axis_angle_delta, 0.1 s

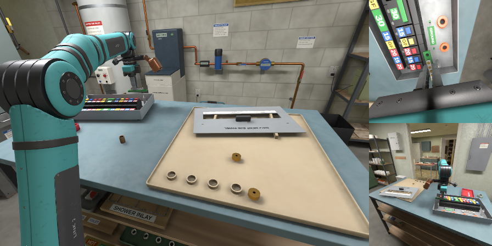R 698 495 1010, 0 0 -100, 81 58 0, 9. Base. Camera 191 -280 1268, 66 57 -49, 63 -78 -6

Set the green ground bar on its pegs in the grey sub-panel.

position: -2.0 5.7 -0.9; rotation: 0.14 0.15 -0.98 2.2; gripper: 0.0
base: 0.0 0.0 0.0
